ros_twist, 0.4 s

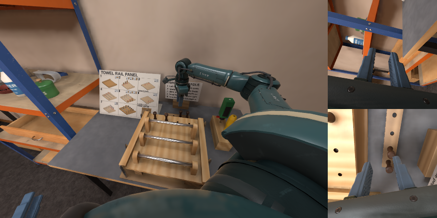R 476 -425 152, 0 0 -100, 89 -46 0, 36. L 394 231 112, 97 -26 -2, -2 -1 -100, 24. Base. Head -35 40. Camera 99 -49 539, 63 -44 -64, -57 -82 0

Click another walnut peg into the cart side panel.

right_twist: {linear: {x: 0.012, y: -0.061, z: -0.102}, angular: {x: 0.01, y: 0.01, z: 0.00}}
right_gripper: {position: 0.036}
left_twist: {linear: {x: 0.000, y: 0.000, z: 0.000}, angular: {x: 0.00, y: 0.00, z: 0.00}}
left_gripper: {position: 0.024}
cmd_vel: {linear: {x: 0.000, y: 0.000}, angular: {z: 0.000}}
head: {pan: 0.00, tilt: 0.00}
